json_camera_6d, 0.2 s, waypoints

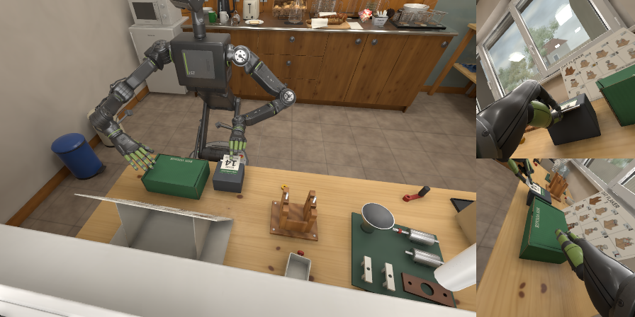R -429 7 939, 10 72 68, 81 34 -48, 29, tips 56 104 74, 27 143 97, 4 153 102, -18 144 98, -40 123 85. L -29 -2 949, -13 98 -15, -6 15 99, 0, tips 15 -37 125, 17 -51 126, 6 -44 74, -10 -40 66, -21 -39 60. Base. Camera 756, -2 -70 -71
{"right": {"position": [-0.429, 0.007, 0.939], "rotation": [0.581, -0.602, 0.547, 0.807, 0.342, -0.481], "gripper": 0.029, "thumb": [0.056, 0.104, 0.074], "index": [0.027, 0.143, 0.097], "middle": [0.004, 0.153, 0.102], "ring": [-0.018, 0.144, 0.098], "little": [-0.040, 0.123, 0.085]}, "left": {"position": [-0.029, -0.002, 0.949], "rotation": [-0.990, -0.134, -0.044, -0.063, 0.146, 0.987], "gripper": 0.000, "thumb": [0.015, -0.037, 0.125], "index": [0.017, -0.051, 0.126], "middle": [0.006, -0.044, 0.074], "ring": [-0.010, -0.040, 0.066], "little": [-0.021, -0.039, 0.060]}, "base": [0.000, 0.000, 0.000]}

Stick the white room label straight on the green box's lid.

{"right": {"position": [-0.429, 0.008, 0.939], "rotation": [0.584, -0.602, 0.545, 0.806, 0.345, -0.482], "gripper": 0.029, "thumb": [0.056, 0.104, 0.074], "index": [0.027, 0.142, 0.098], "middle": [0.005, 0.152, 0.103], "ring": [-0.018, 0.144, 0.098], "little": [-0.040, 0.122, 0.085]}, "left": {"position": [-0.029, -0.002, 0.948], "rotation": [-0.989, -0.141, -0.054, -0.076, 0.152, 0.986], "gripper": 0.001, "thumb": [0.016, -0.043, 0.122], "index": [0.018, -0.044, 0.123], "middle": [0.006, -0.044, 0.073], "ring": [-0.010, -0.040, 0.065], "little": [-0.021, -0.039, 0.059]}, "base": [0.000, 0.000, 0.000]}
